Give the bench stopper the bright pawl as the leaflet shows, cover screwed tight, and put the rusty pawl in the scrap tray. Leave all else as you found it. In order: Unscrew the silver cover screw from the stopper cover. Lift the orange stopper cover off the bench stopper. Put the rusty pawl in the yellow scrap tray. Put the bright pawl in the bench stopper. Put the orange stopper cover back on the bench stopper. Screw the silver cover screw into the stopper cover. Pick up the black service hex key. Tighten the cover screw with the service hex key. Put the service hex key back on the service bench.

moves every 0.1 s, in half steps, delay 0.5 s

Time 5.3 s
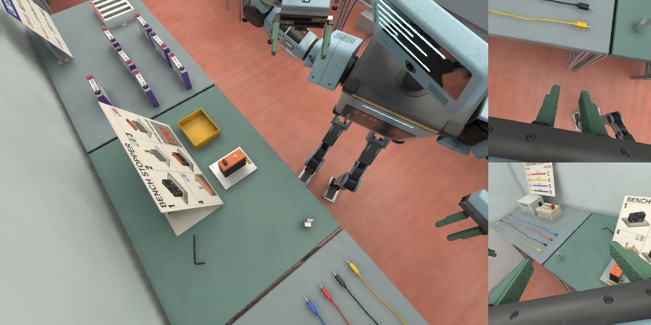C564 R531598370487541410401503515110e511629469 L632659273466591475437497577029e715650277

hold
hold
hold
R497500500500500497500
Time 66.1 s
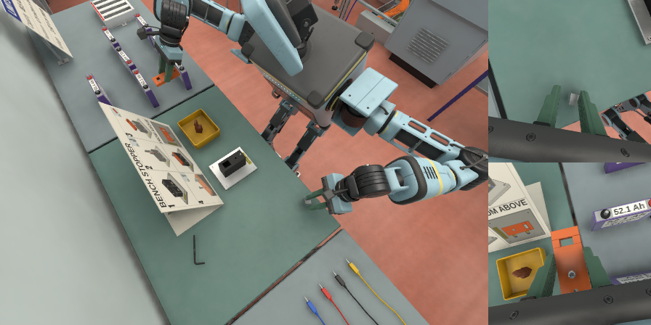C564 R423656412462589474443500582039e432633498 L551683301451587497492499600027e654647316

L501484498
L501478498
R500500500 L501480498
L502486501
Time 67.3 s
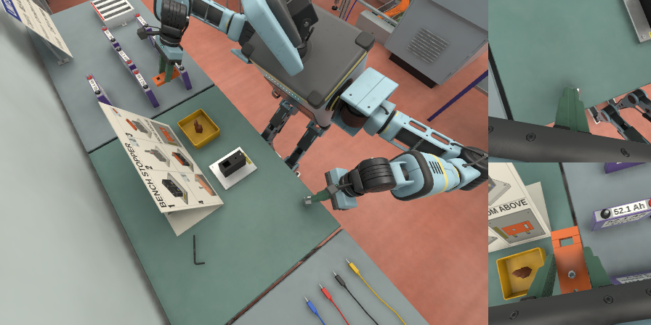C564 R423656412462589474443500582039e432634498 L554679304453588496492500600000e655646317

L500500500
hold
L497504500500500500526
L493510500
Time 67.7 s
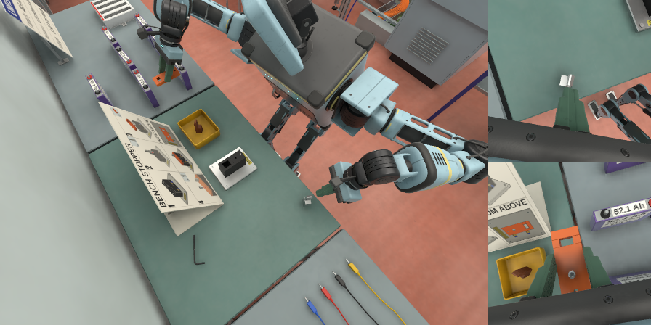C564 R423656412462589474443500582039e432634498 L558679307455589495491501600000e658645321

L487520498502500501500
L480532498
L475538497
L480538498500498500500
L484530499
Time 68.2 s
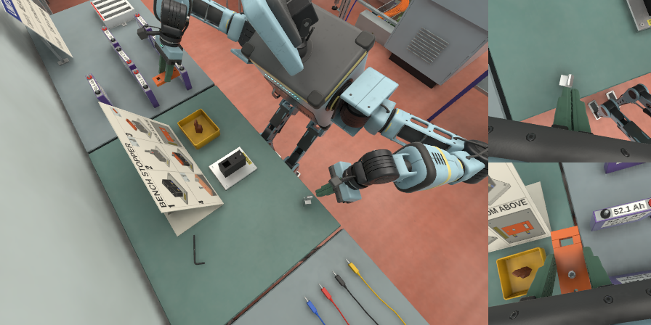C564 R423656412462589474443500582039e432634498 L557680307455589495491501600015e657645320

L490518500
L496510499
hold
hold
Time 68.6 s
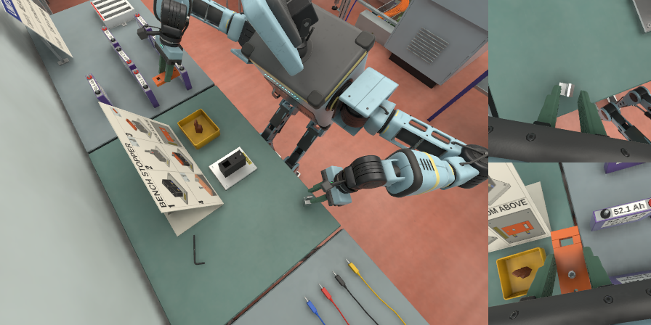C564 R423656412462589474443500582039e432634498 L552688306455589496491500600026e654646316

L500500500500500500474
hold
hold
hold
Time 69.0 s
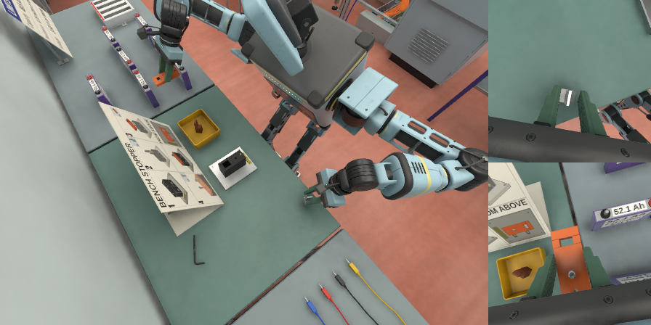C564 R423656412462589474443500582039e432634498 L551690306454589496491500600026e653647315

hold
hold
L499492502500498500500
L493482503501494498500
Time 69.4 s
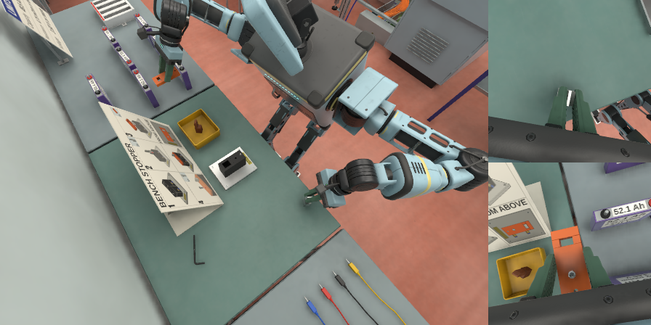C564 R423656412462589474443500582039e432634498 L551690306454589496491500600010e653647315

L483472507503484495500
L469464513509472491500
L453462518512458486500
L440466524511446484500e367522412
L430472527509440484500
L426476529508438486500
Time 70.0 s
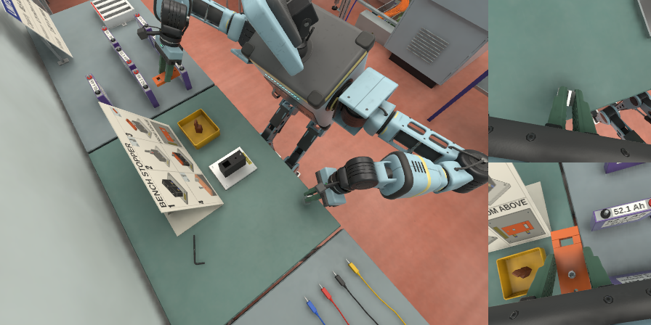C564 R423656412462589474443500582039e432634498 L549687307456590494484499599010e650648312

L427482532508436486500e337486461
L425482531504434488500e350462481
L425484531500434490500e367436498
L427486532497436490500e382418515
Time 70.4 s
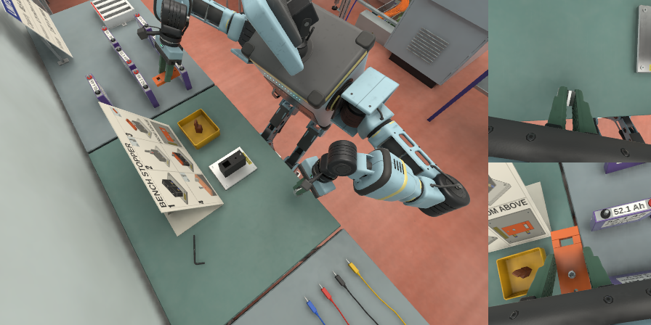C564 R423656412462589474443500582039e432633498 L537679312469594488448495586010e623652294

L427488532496436492500e392408529
L424488532495434494500e397406543
L424488532491436496500e399410557
L427486532486436495500e404418567
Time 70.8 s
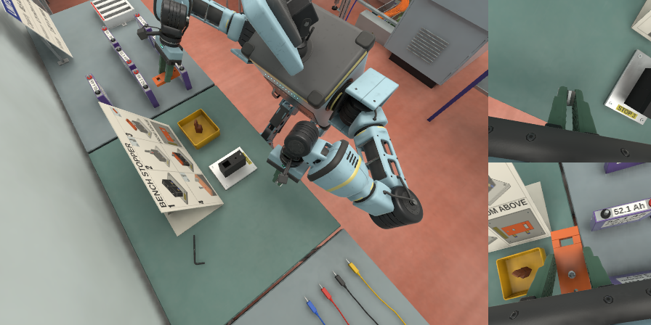C564 R423656412462589474443500582039e432634498 L520676318487597480414499551010e589645289

L425486531482436497500e401440575
L425486531481438499500e405456580
L432486528481444499500e414464584
L440486526483452500500e429478577
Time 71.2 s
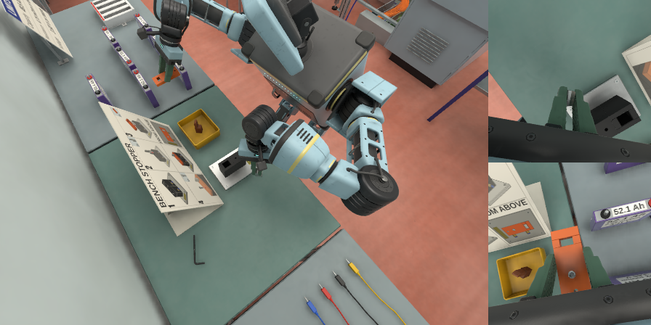C564 R423656412462589474443500582039e432633498 L503674325504596473400506504010e566625298

L457488519486464502500e449484562
L473492510490478500500e470482547
L487496505494490501500e486488527
L496498502e496496509
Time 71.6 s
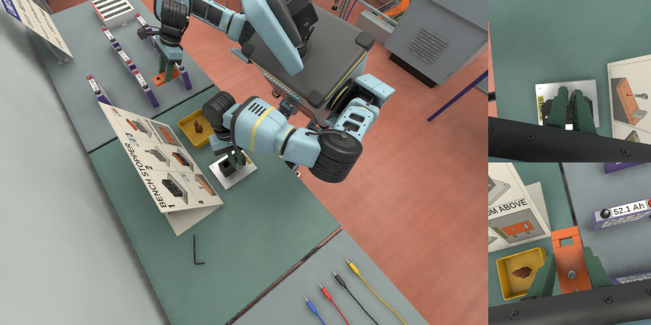C564 R423656412462589474443500582039e432633498 L487671332521591466410505457010e544613315

hold
hold
L500500500
hold
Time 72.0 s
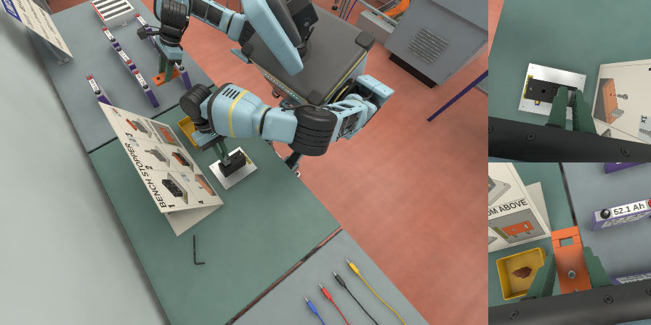C564 R423656412462589474443500582039e432633498 L480669335528589463420500441010e536610326

L500502500
L500504500
L501508498
L503512500
L502514501500502500500
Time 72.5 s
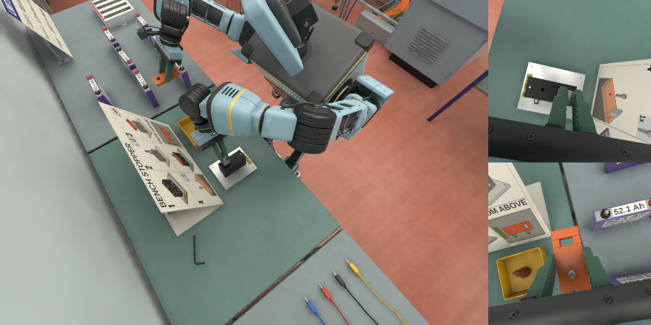C564 R423656412462589474443500582039e432634498 L480669334528589463420500441010e537610326

L500514500
L500512500
L500508500
L500506500
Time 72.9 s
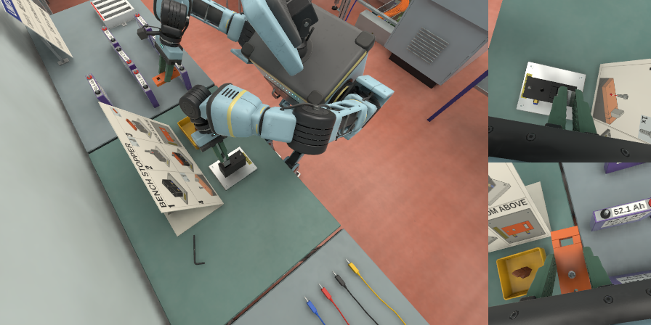C564 R423656412462589474443500582039e432634498 L480671334528589463420500441010e536611325

hold
hold
hold
L500504500
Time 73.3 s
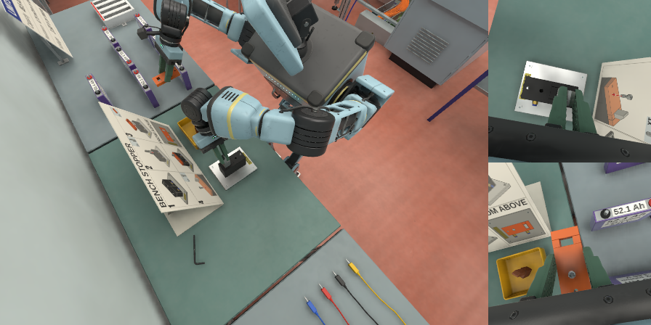C564 R423656412462589474443500582039e432634498 L480674334527589463419500441010e536612325

L500510500
L500518500
L500524500
L500524500
L500522500498500499500
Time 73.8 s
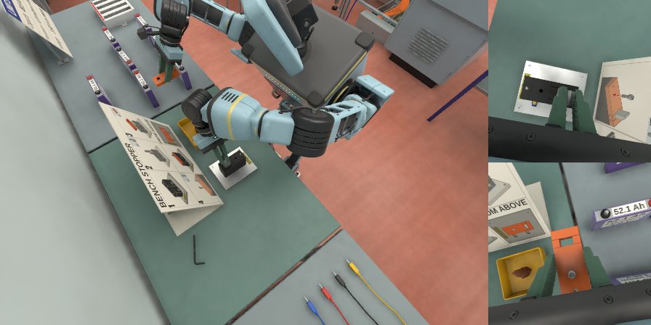C564 R423656412462589474443500582039e432634498 L480674334527589463419500441010e536613325

L500516500
L500510500
hold
hold
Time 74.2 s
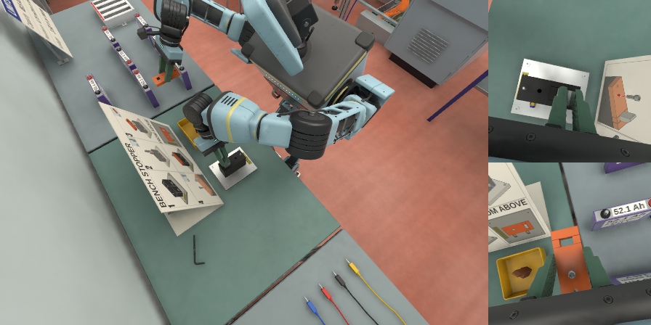C564 R423656412462589474443500582039e432634498 L481679334527589463419500441010e535615324

L501504498500500500516
hold
hold
hold
R506500495 L499494502
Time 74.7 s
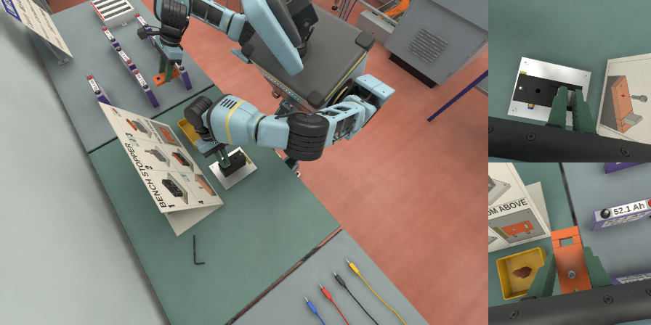C564 R423656412462589474443500582039e432634498 L481681334528588462419500441010e534616324

R513504485 L497488505
R526506467497500500500 L494476508
R541510448494500498500 L494460508500502500500
R556512434492498497500 L499448504502508501500
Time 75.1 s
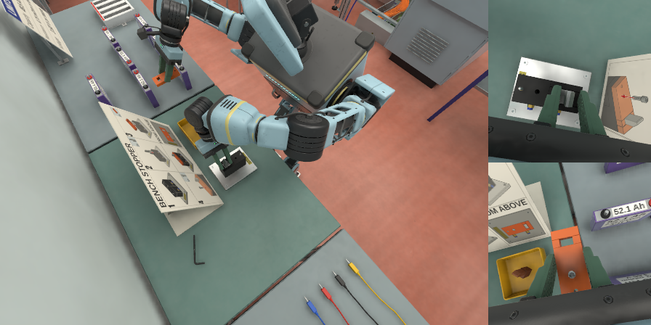C564 R423656412462589474443500582039e432634498 L481682334528588462419500441026e534616324

R564514425493498495500e486468429 L510442497506516502500
R568516421493498495500e488466419 L526444484509526501497
R567516418492498497500e491472411 L541454473509536501500
R567516418492498497500e495478406 L551468465510544502500
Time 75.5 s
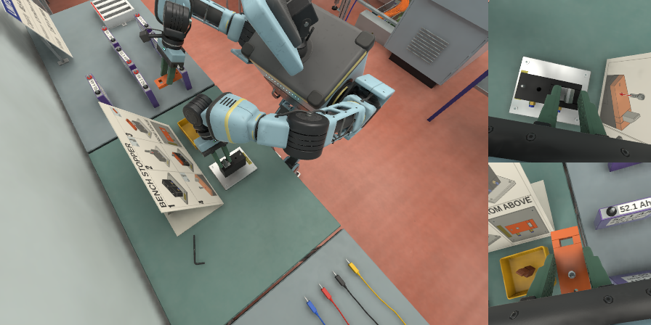C564 R428657407462588473443501582039e430631492 L480678335528588462419500442026e534614326

R569516419492500497500e502476403 L556476459509548504500
R569516419491500496500e508482401 L559482454508550503497
R567516418491498496500e513486404 L562488453506552502500
R566516419492498497500e519488403 L561492455503552502500
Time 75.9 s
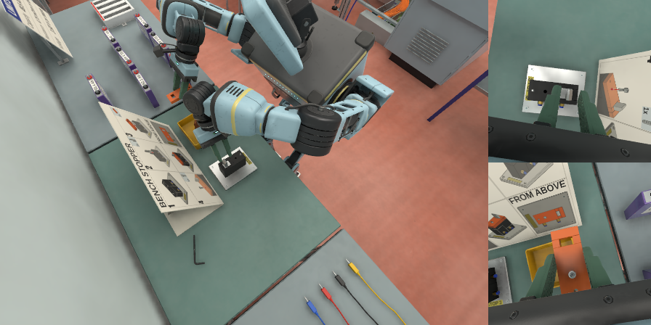C564 R442661391465588468443507582039e427625474 L483666334521590463411502455023e544607320

R568516421492498497500e523494404 L561492455502550504500
R568514421492498497500e529496406 L561492455499550504500
R567514418491498496500e534498409 L562494453497552505500e605552459
R564516423492498497500e537502416 L562494453495552504500
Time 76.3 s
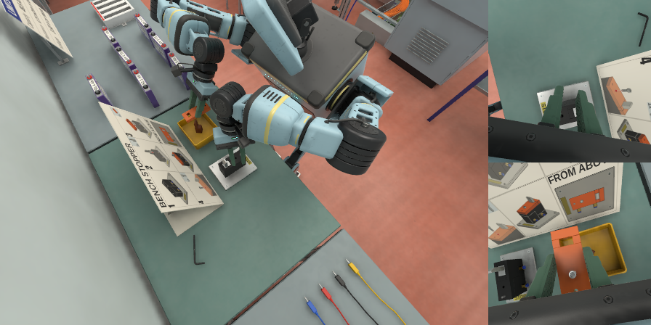C564 R457664373467587463443513581039e429620452 L496661324505593464400501491020e565607307

R558514431492500497500e537506426 L562496453492550504500
R546510444e532504444 L557492457491548506500e598560486
R531506463497498498500 L551490462490542503500e587562490
R518504478497498498500 L542494468492534501500e569542502
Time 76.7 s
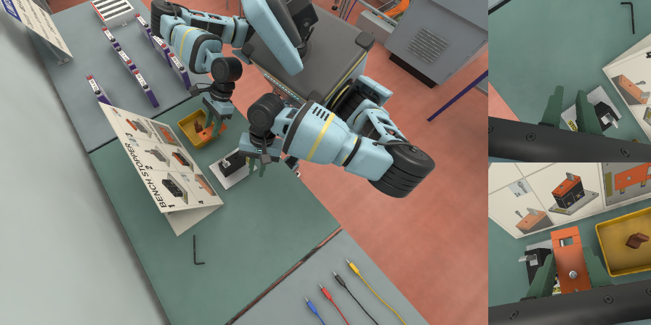C564 R472668355469585457442519579039e436619431 L509659314487593466405498530020e589615297

L527496480493524503500
L515496489496512502500
hold
hold
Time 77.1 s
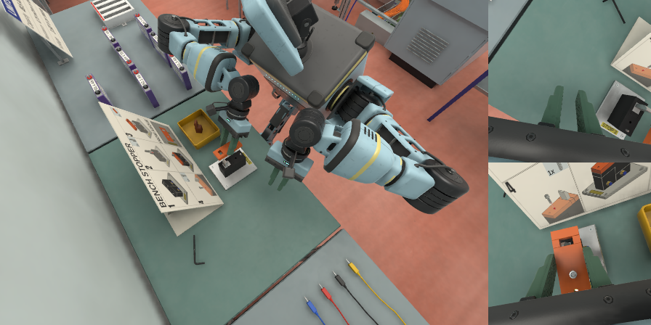C564 R484671341471584454442523578039e443620418 L523657305472590468422498563020e610628294

R500500500 L500500500
hold
hold
R500502500 L500500500500502500500
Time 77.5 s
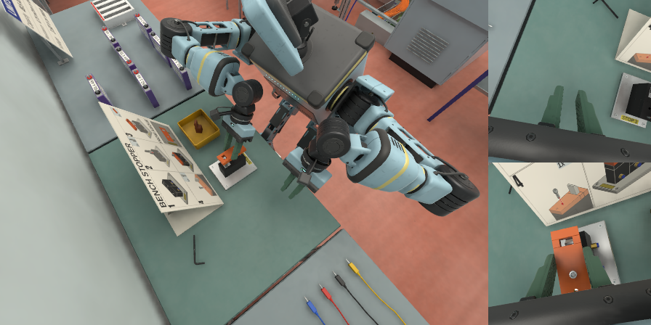C564 R485671340472584453442525578039e443621417 L528656301466589469432500574020e618631295

R497506500
R497508500 L500500500500500500500
R499510502
R500508500
R500506500
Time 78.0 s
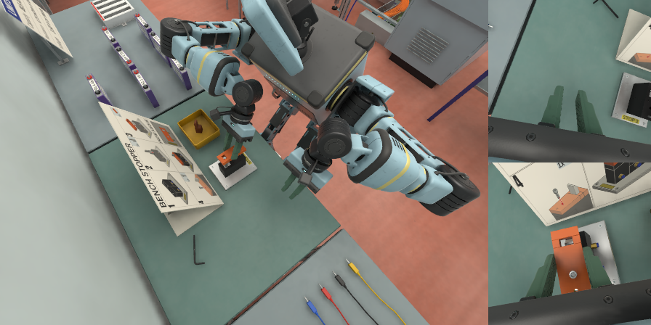C564 R485671340472584453442525578039e443621417 L528656300466589469432500574020e618631295

hold
R501502498502502501500
R502500497505502503500
R502500497510500507500
